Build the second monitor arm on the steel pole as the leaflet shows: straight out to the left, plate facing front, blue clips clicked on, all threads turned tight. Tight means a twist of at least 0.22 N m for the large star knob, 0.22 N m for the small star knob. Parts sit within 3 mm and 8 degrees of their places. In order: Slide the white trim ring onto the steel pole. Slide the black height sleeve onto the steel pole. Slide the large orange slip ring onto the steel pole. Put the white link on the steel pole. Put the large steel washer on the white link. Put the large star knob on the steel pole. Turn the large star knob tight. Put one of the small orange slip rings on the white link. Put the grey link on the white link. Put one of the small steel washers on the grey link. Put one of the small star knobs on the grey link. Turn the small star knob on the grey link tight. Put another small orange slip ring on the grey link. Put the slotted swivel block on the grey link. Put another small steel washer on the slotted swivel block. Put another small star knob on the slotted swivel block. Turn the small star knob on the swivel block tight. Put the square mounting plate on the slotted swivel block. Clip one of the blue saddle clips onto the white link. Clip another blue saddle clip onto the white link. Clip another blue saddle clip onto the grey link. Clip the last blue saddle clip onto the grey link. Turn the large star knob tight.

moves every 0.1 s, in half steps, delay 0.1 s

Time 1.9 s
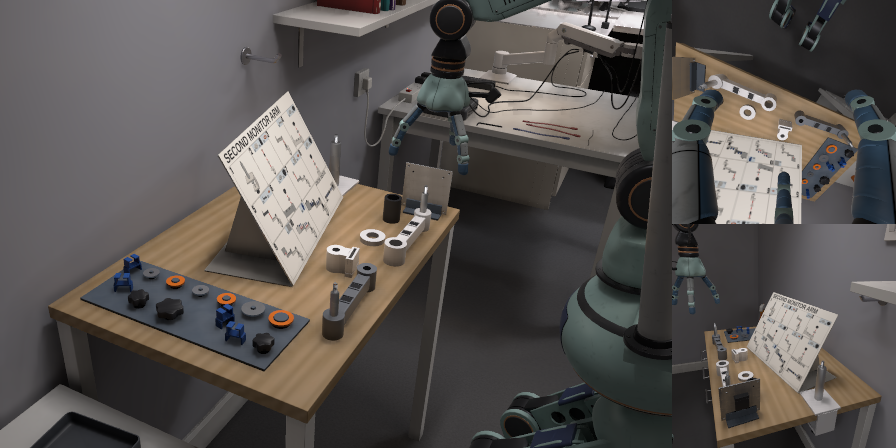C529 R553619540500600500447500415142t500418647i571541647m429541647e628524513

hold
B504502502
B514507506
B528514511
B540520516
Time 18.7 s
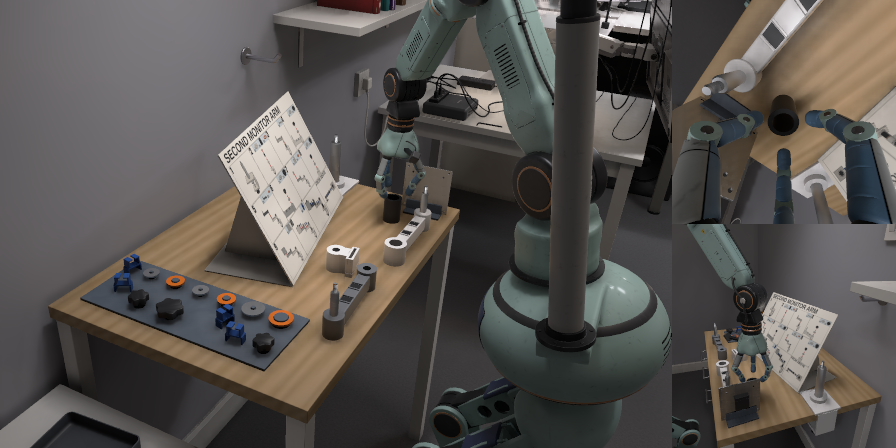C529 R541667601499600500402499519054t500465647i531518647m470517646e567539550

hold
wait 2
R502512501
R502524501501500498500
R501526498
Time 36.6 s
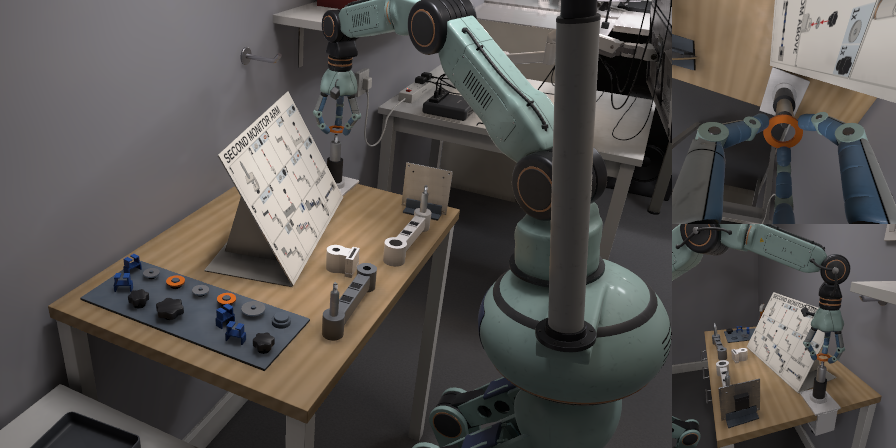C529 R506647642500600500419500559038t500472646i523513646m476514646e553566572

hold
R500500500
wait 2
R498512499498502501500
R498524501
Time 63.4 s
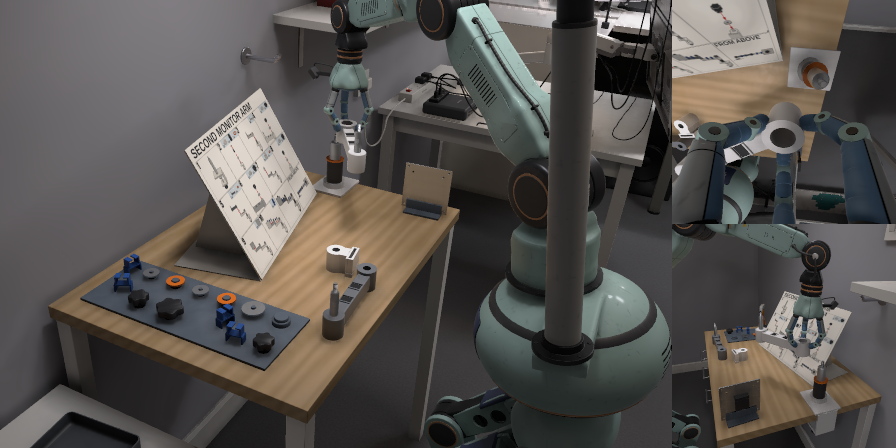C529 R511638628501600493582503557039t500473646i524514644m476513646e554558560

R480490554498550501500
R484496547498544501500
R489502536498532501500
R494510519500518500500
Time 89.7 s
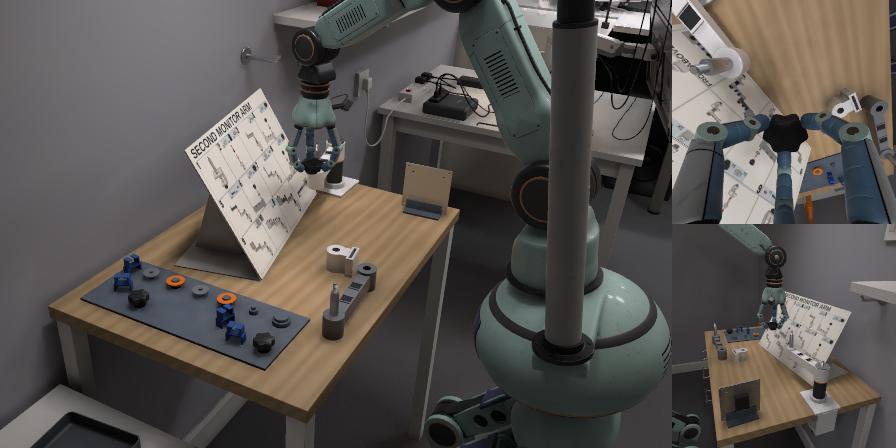C529 R494642578500600500517500402043t500473645i526515646m473516646e554539530

R540484597500492500500
R530490601500492500500
R523494605502490499500i465484480
R517498605502490499500
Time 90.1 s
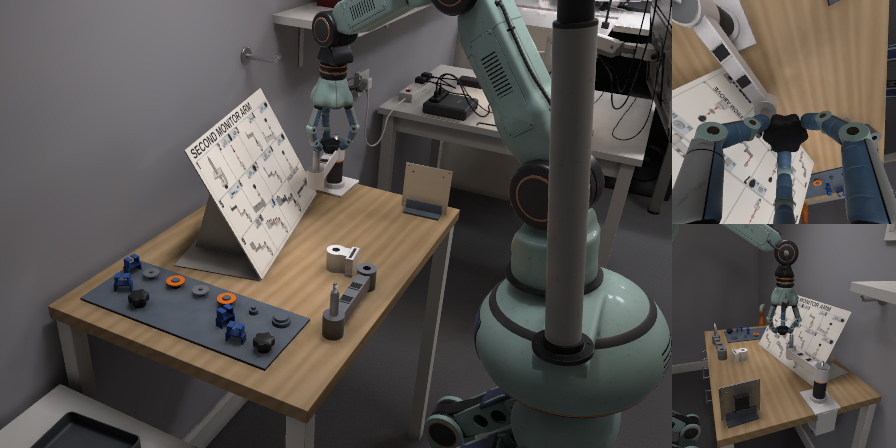C529 R502638599499600500524500403043t500473645i526515646m473516646e555541538

R512502606500492500500
R510504607500492500500m535482479
R508506607502490501500
R504508599502492501500
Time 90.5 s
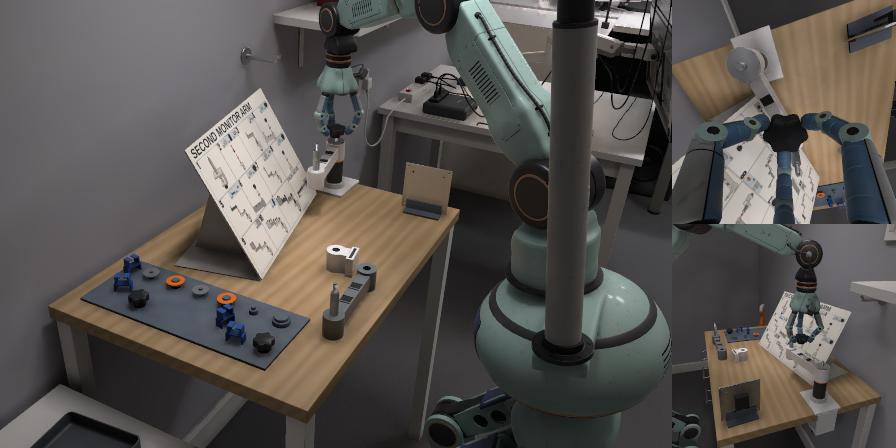C529 R505639626500600499532499405043t500473645i526516646m473516646e552556557

R502512592502492501500
R502516571502494501500
R501518544502496501500
R500518521
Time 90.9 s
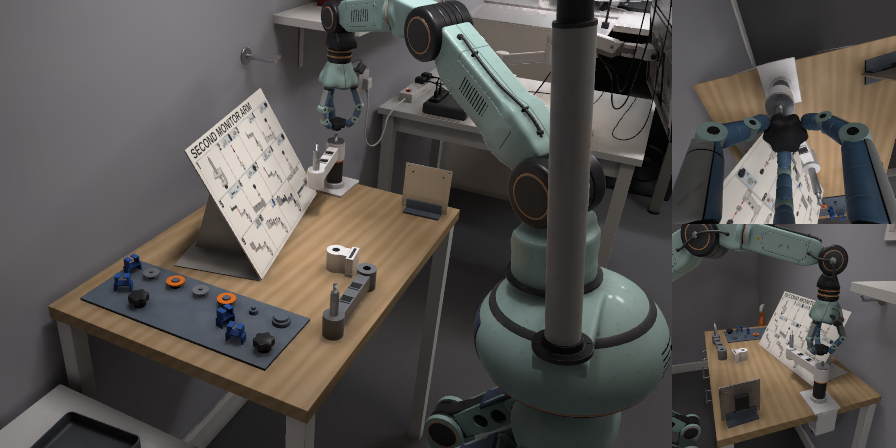C529 R505641641500600499536499407043t500473645i526516646m473516646e551569567

R498516506
R498508501
hold
hold
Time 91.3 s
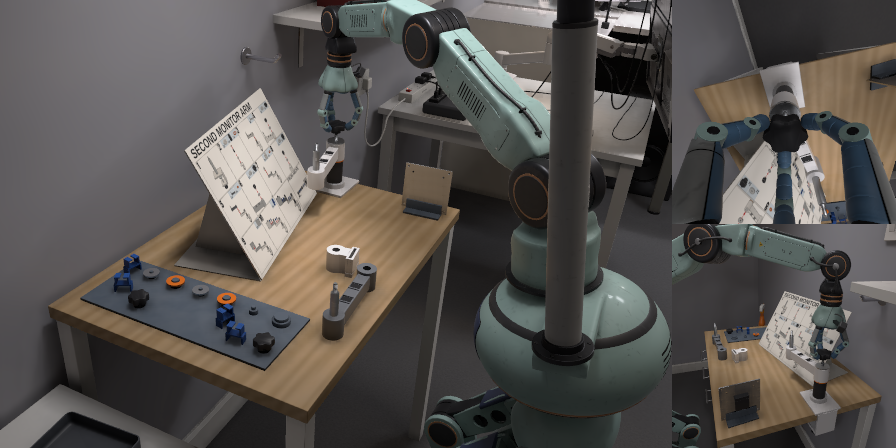C529 R505644642500600500536500407043t500473645i526516646m473516646e550572569

R501500498
hold
Rt500523490m535483479
R500500500
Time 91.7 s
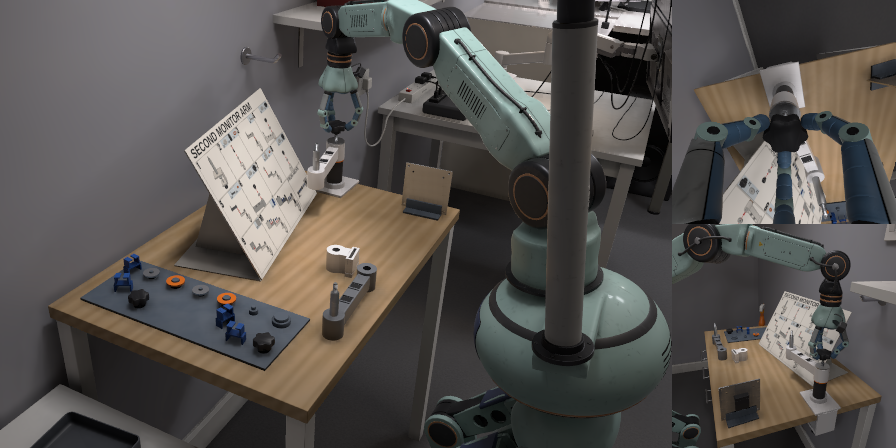C529 R505644642500600500536500407043t500473645i526516646m473516646e550572569

hold
hold
R501506502
R501510504
R501514502
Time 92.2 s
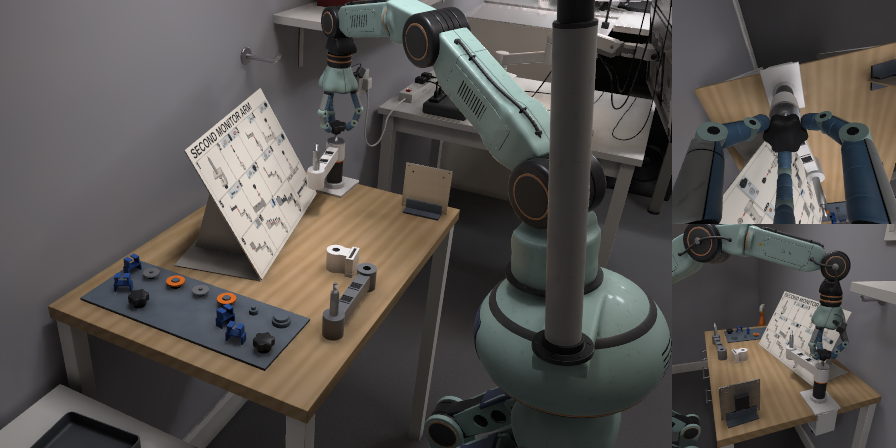C529 R505644642500600500536500407043t500473645i526516646m474516646e550572569

R500514500
R501514498
R501512498
R501508498t500522490i465484480m536482478
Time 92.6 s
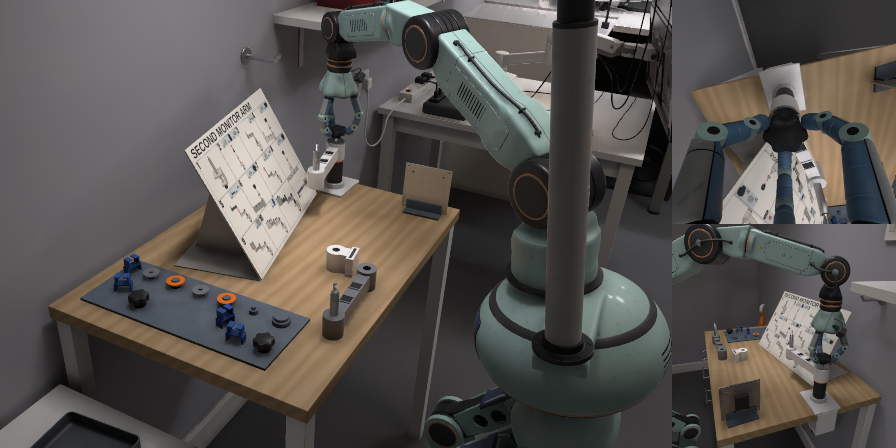C529 R505648643500600500536500407043t500473645i526516646m474516646e550573569

hold
hold
R501502498501544498500
R501502498501588498500
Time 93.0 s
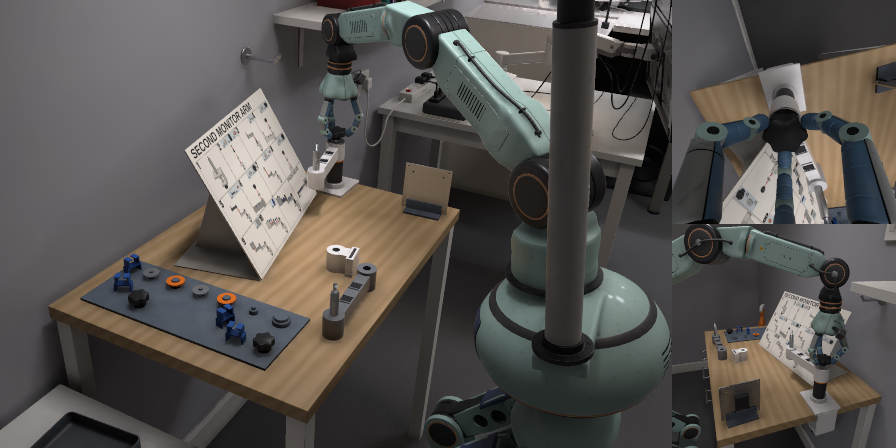C529 R505648643500600500536501407043t500472646i526516646m474516646e550573569

R501502498500602500500
R501502498500606500500
R501502498500606500500
R499502498500606500500
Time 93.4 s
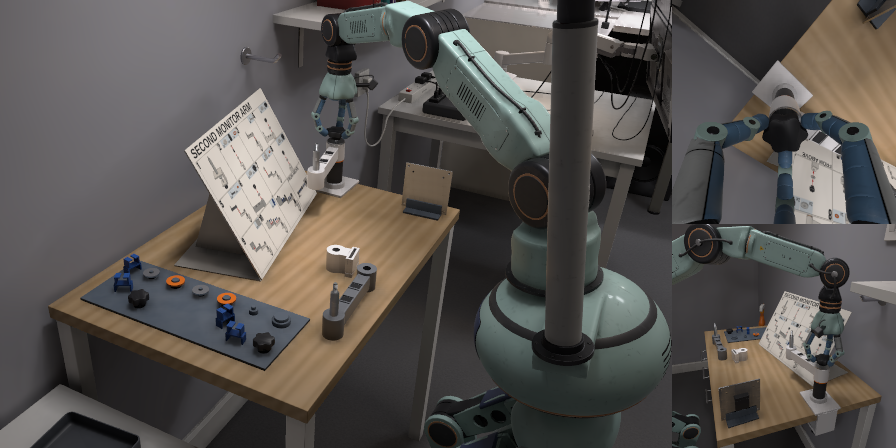C529 R506648643500600501466501406043t500472646i526515646m475516645e550573569

R499502498500606500500
R499502498500604500500
R498500499500604500500
R498500499500604500500
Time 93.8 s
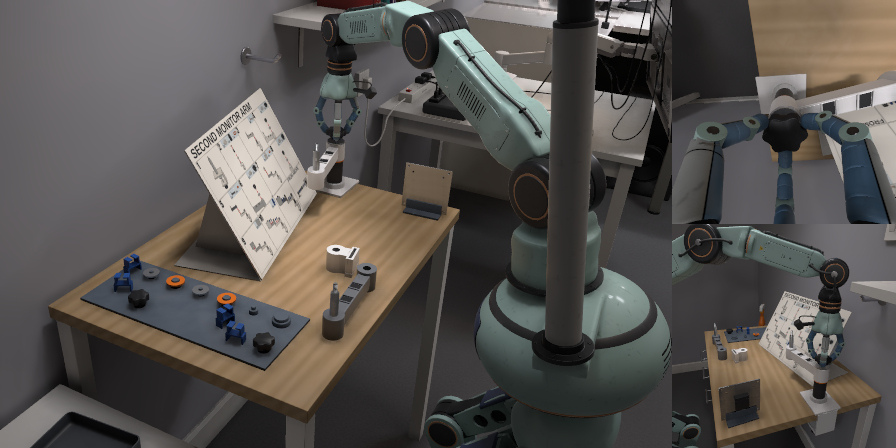C529 R506648642501600501405501468043t500472646i526515646m475516645e550573569

R498502499500604500500
R498500499500606500500
R498500499499604502500
R498500501500604500500
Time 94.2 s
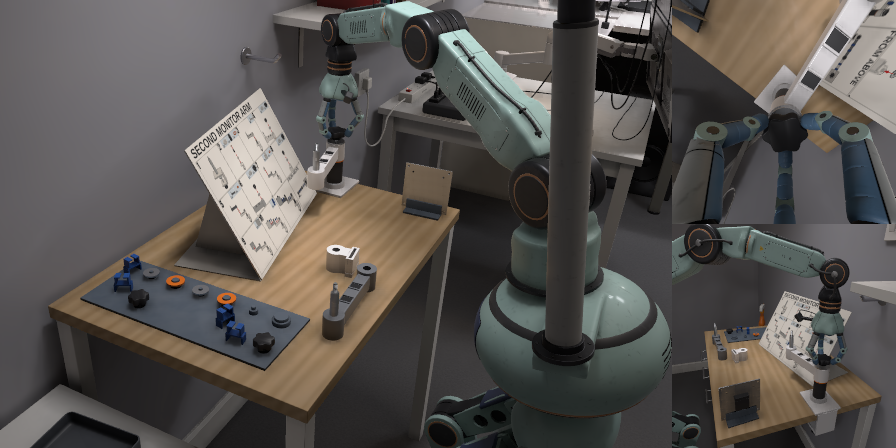C529 R506648642501600500411501545043t500472646i526515646m475516645e550573569

R498500501500604500500
R498500501502606501500
R499500502502606501500t500524490m533481479
R499500502500604500500
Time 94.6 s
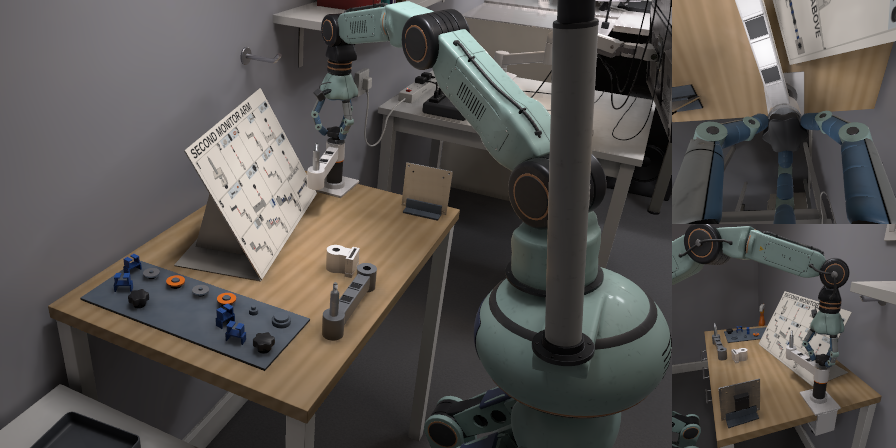C529 R506648642500600500470500595043t500472646i526516646m475516645e550573569

R499500502500604500500
R499500502502606501500
R499500502502604501500
R499500502500606500500
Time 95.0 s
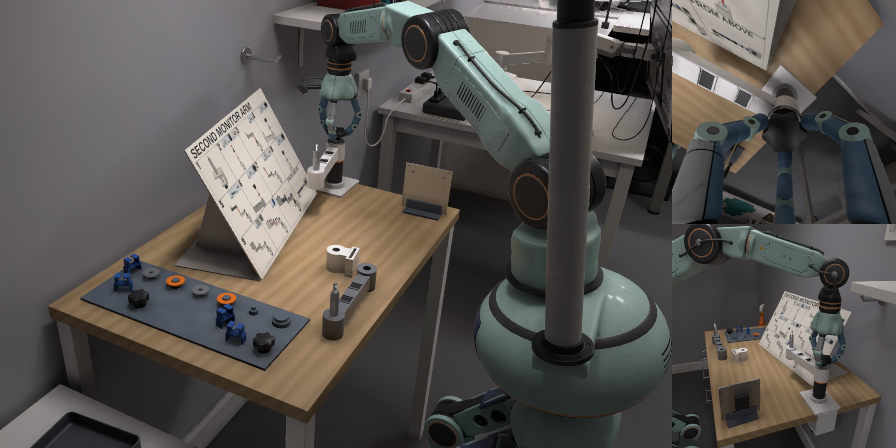C529 R505648642500600500537500593043t500471646i525516646m475516645e550573569

R501500502500606500500
R501500502500606500500
R502500501500604500500
R502500501500606500500
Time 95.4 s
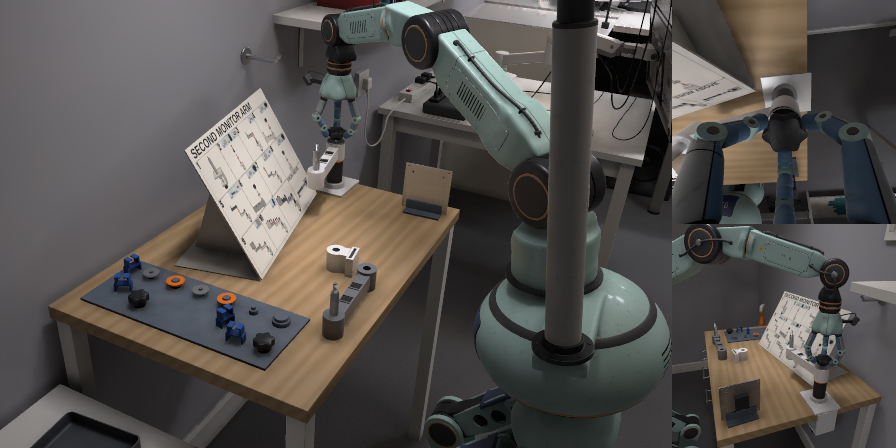C529 R505649642500600500592500539043t500471646i525516646m475516645e550573569

R502500501501606498500
R502500501501604498500
R502500501500604500500
R502500501500598500500t500519492i473488487m526485486
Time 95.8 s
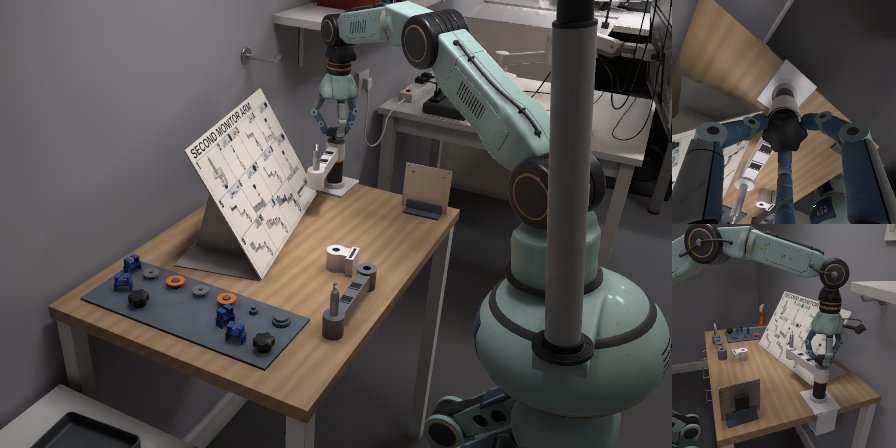C529 R505649642500600500592500461043t500471646i525516646m475516645e550573569

R502500501501560498500t500507498i490496497m510495497
R501500498501522498500t500499500i501500500m499501500
Rt500497500i503501500m498502500
R502500501t500496500i504503500m496502500
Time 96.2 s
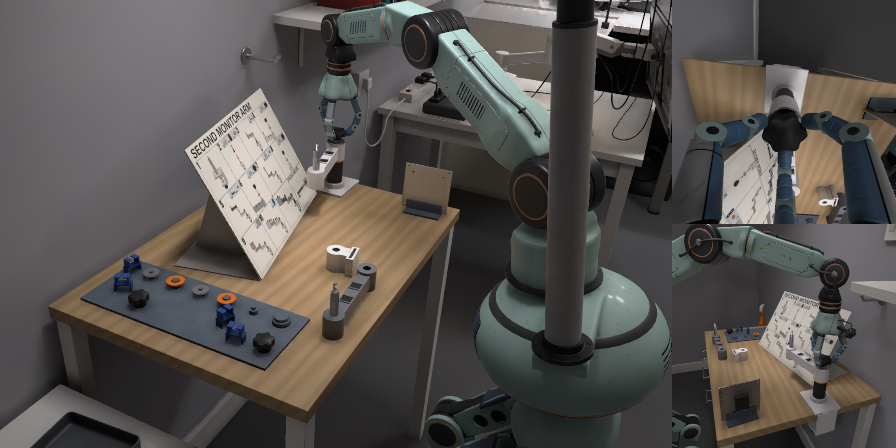C529 R505648642500600501564500423045t500470646i527516646m474516646e550573569

Rt500494500i504503500m495502500
R500500500i503502500
Rt500497500m498501501
R500500500500492500500m499500501
